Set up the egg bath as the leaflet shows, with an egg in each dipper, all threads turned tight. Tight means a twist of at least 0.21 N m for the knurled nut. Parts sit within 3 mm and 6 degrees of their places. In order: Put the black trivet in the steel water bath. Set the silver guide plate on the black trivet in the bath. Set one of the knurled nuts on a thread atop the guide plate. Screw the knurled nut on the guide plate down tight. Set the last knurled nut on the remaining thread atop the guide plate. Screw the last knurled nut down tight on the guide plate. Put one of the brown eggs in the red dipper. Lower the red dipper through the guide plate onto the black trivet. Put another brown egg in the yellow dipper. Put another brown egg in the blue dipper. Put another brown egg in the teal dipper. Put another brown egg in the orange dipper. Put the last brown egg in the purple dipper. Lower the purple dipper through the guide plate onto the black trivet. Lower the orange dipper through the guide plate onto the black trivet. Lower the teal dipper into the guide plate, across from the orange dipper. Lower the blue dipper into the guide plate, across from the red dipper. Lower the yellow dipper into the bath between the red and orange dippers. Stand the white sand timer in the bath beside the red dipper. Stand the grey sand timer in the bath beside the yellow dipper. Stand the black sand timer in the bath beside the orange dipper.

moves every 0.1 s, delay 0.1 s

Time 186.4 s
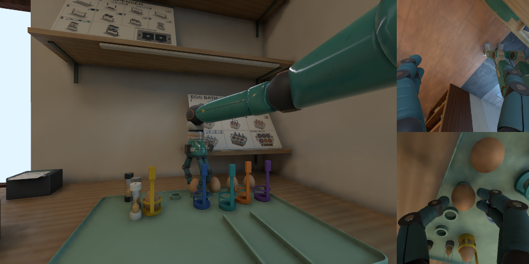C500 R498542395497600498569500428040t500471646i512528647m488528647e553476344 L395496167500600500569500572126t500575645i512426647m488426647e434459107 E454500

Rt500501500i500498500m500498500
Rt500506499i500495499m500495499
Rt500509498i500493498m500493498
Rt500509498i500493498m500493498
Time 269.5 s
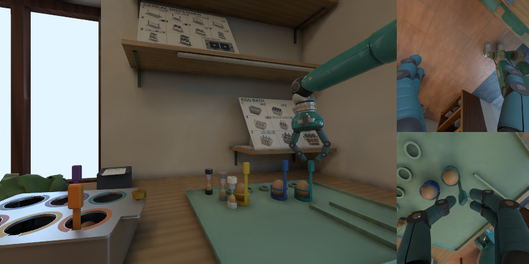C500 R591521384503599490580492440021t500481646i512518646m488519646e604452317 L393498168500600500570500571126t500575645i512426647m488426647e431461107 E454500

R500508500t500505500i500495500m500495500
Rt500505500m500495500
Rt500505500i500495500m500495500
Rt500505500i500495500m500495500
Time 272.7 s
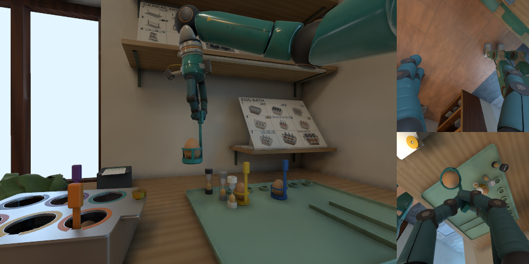C500 R497488358508599507520492598000t500494644i512500643m488512647e562453339 L393498168500600500570500571126t500575645i512426647m488426647e431461107 E454500

R438507483500461500500e450497500
R438504483500462501500e449502498
R439505483500462501500e450504495
R447513485500466500500e456507494
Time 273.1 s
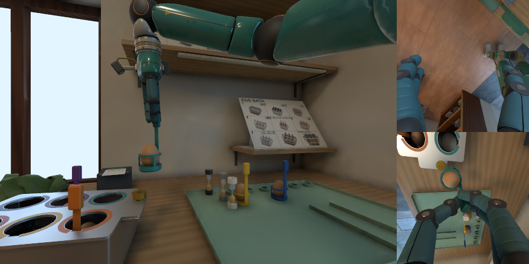C500 R470490350503599511463491593000t500494644i512500643m488512647e540452339 L393498168499600500570500571126t500575645i512426647m488426647e431461107 E454500

R457513488500473501500
R474518492500484501500
R490519497500493500500
R498512500
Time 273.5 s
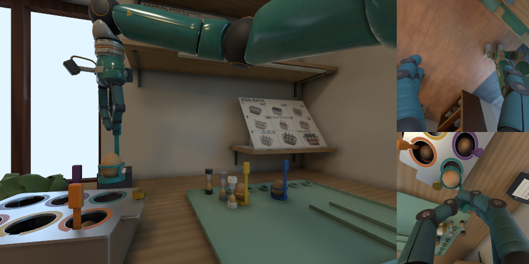C500 R451496345499599511431491571000t500494644i512500643m488512647e525455337 L393498168500600500570500571126t500575645i512426647m488426647e431461107 E454500

R500504500
R500500499500500501500
hold
hold
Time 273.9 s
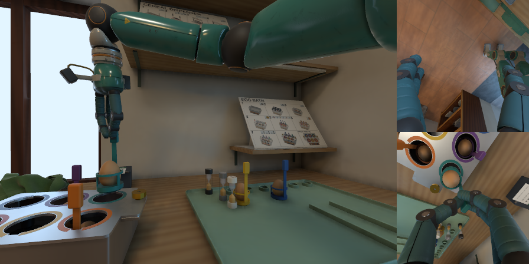C500 R451500345498599511429491570000t500494644i512500643m488512647e525456337 L393498168500600500570500571126t500575645i512426647m488426647e431461107 E454500

R500501499500499501500
R500503497500497502500
R500505497500497502500
R500507498
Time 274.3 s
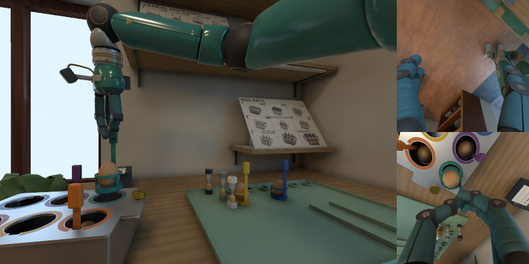C500 R451500344496599511428490568000t500494644i512500643m488512647e526457337 L393498168500600500570500571126t500575645i512426647m488426647e431461107 E454500

R500508499500499501500
R500508500
hold
hold
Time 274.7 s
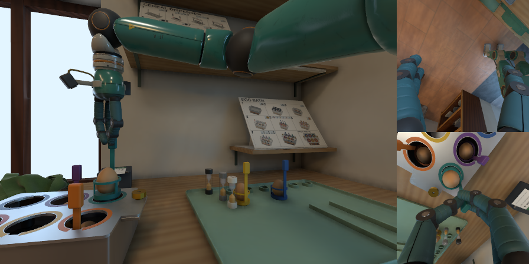C500 R450503344495599511427489567000t500494644i512500643m488512647e527459338 L393498168500600500570500571126t500575645i512426647m488426647e431461107 E454500

R500500499t500517491m500477489
hold
hold
R500502500
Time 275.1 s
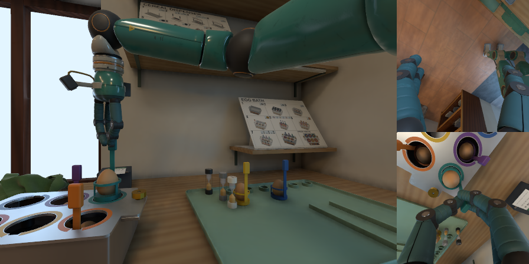C500 R450504344495599511427489567000t500494645i512500643m488512647e527459338 L393498168500600500570500571126t500575645i512426647m488426647e431461107 E454500

R500505500
R501507499
R500507499
R500504500
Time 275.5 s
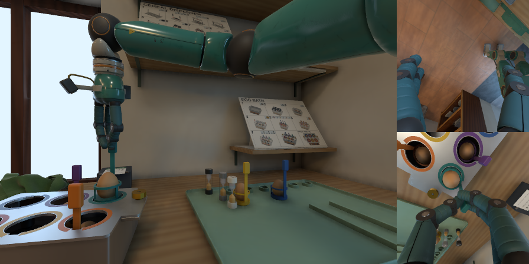C500 R451506343495599511427489567000t500494645i512500643m488511647e528460338 L393498168500600500570500571126t500575645i512426647m488426647e431461107 E454500

hold
hold
R501507500
R501515500
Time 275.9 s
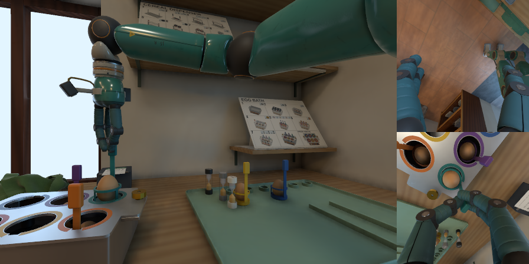C500 R451507343495599511427489567000t500494645i512500643m488511647e528460339 L393498168500600500570500571126t500575645i512426647m488426647e431461107 E454500

R501520500
R500519500
R500517500
R500515500
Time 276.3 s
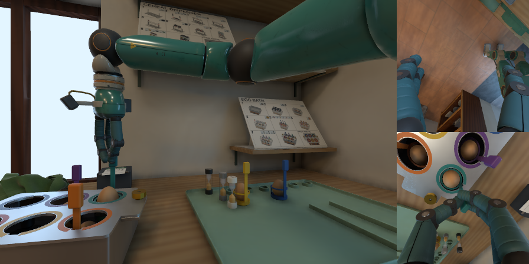C500 R451514344495599511427489567000t500494645i512500643m488511647e528464339 L393498168500600500570500571126t500575645i512426647m488426647e431461107 E454500

R500512500
R500509500
R500505500
hold
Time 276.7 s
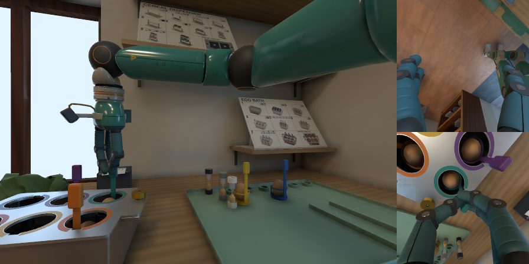C500 R451520344495599511427489567000t500494645i512500643m488511647e528466340 L393498168500600500570500571126t500575645i512426647m488426647e431461107 E454500

hold
hold
Rm500476488
R499499500500502500500t500512494i500495498m500481491
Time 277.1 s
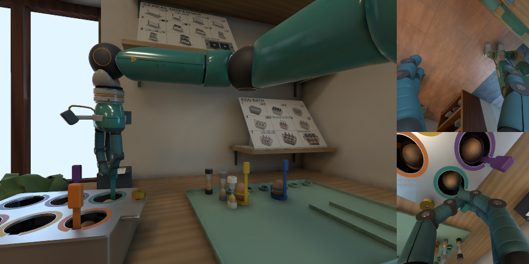C500 R451520344495599511427489567000t500494645i512500643m488511647e528466340 L393498168500600500570500571126t500575645i512426647m488426647e431461107 E454500

R498499501500504500500t500509496i500498499m500484493
R498499501500504501500t500506498i500500501m500486494
Rt500505498i500501500m500488495
R500500500500501500500t500503499m500494498
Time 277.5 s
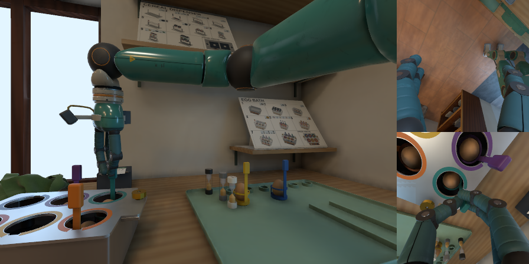C500 R450520344495599511430489570000t500493645i512501644m488511647e528466340 L393498168500600500570500571126t500575645i512426647m488426647e431461107 E454500

Rt500501499i500499499m500500501
Rt500499500i500500499m500502500
Rt500498500i500502500m500502500
R500500500t500496500i500504500m500503499
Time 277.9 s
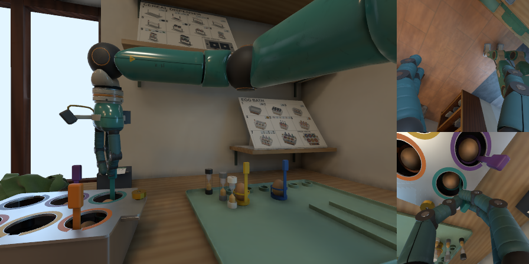C500 R450520344495599511430489571000t500492645i512501644m488513648e528466340 L393498168500600500570500571126t500575645i512426647m488426647e431461107 E454500

Rt500493499i500509501m500505499
Rt500493500i500510502m500505499
Ri500509503
Ri500506502m500501500
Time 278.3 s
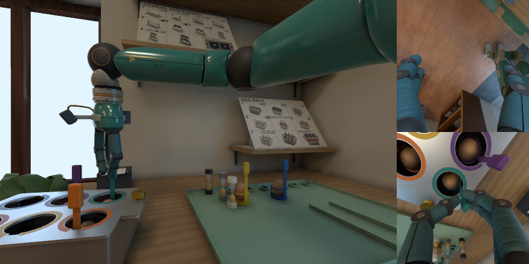C500 R450520344495599511430489571010t500486645i512508644m488517646e528466340 L393498168500600500570500571126t500575645i512426647m488426647e431461107 E454500

Ri500504501
Rm500498500
Rm500497500
hold
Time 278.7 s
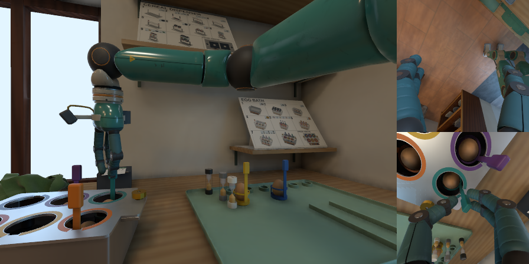C500 R450520344495599511430489571016t500483646i512515646m488518646e528466340 L393498168500600500570500571126t500575645i512426647m488426647e431461107 E454500

hold
R500490500
R503481502500502500500t500497500i500504500m500502500
R518479507500513500500m500503500
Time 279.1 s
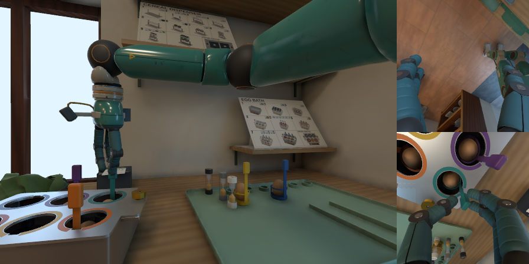C500 R450517344495599511431488571016t500483646i512515646m488516646e528466340 L393498168500600500570500571126t500575645i512426647m488426647e431461107 E454500

R536484512500526500500t500497500
R551490518500537500500
R560498521499543499500e549492504
R564502523499546499500e552492501
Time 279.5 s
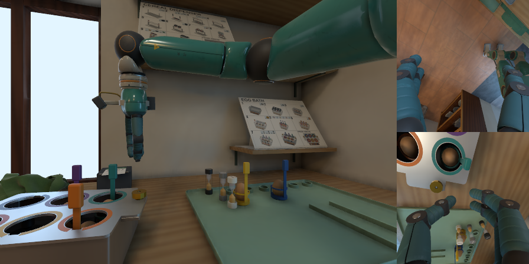C500 R467512350500599512466489593022t500480646i512519646m488519647e539462341 L393498168500600500570500571126t500575645i512426647m488426647e431461107 E454500

R564502522500546499500
R564502522500546499500
R564501523499546500500
R564501523499547500500
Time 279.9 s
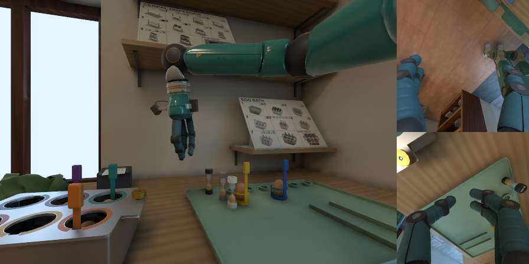C500 R495513359508599508532490594022t500480646i512519646m488519647e561459340 L393498168500600500570500571126t500575645i512426647m488426647e431461107 E454500

R564502523500546500500
R564502523500546499500
R564501522499546499500
R564501522499546500500
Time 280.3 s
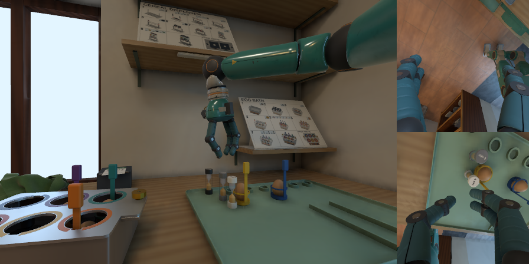C500 R523513369511599501585491552022t500480646i512519646m488519647e580457334 L393498168500600500570500571126t500575645i512426647m488426647e431461107 E454500

R565502523500546500500
R565502523500546500500
R564502523500545500500
R560501521500542500500
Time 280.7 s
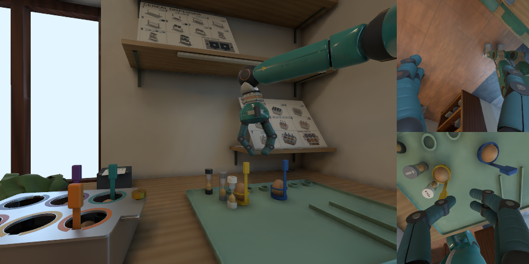C500 R550514379507599492599492486022t500480646i512519646m488519647e593455327 L393498168500600500570500571126t500575645i512426647m488426647e431461107 E454500

R552501518501537499500
R539501513501527499500
R526501509500518500500
R513500505500509500500
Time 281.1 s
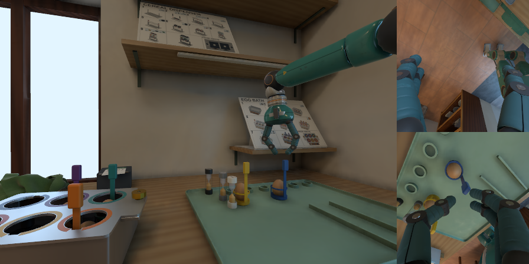C500 R570515385503599490580492441022t500480646i512519646m488519647e597453323 L393498168500600500570500571126t500575645i512426647m488426647e431461107 E454500

R504500501
R500500500
hold
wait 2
R499506499
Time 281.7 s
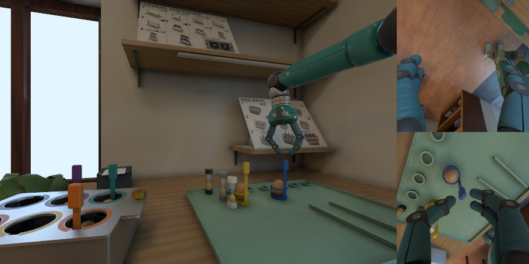C500 R572515386502599490577492437022t500480646i512519646m488519647e598453323 L393498168500600500570500571126t500575645i512426647m488426647e431461107 E454500

R499512498
R500516498
R500518499t500505500i500497500m500496500
R500517500i500496500m500495500
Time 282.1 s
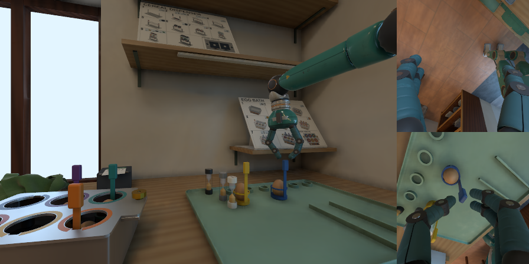C500 R572519386502599490578492437022t500480646i512519646m488519647e598454323 L393498168500600500570500571126t500575645i512426647m488426647e431461107 E454500

R500514500t500505500
R500507499t500505500i500496500m500495500
Rt500505500i500496500m500495500
R500500500t500505500i500496500m500495500
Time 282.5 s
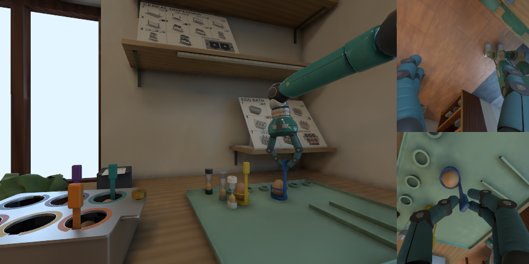C500 R572525385502599490578492437012t500485646i512515646m488514647e598454323 L393498168500600500570500571126t500575645i512426647m488426647e431461107 E454500

Rt500505500i500496500m500495500
Rt500501500i500496500m500499500
Ri500496500
Ri500496500
